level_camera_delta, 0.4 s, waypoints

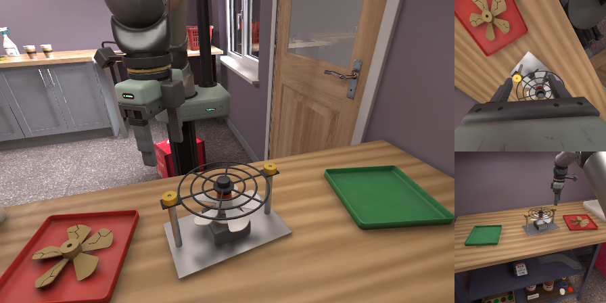R -116 202 373, 1 100 0, 34 0 94, 76. Base. Camera 1258, -2 50 86, 100 3 0

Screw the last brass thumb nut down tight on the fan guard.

R489481562500500501504 B500501500
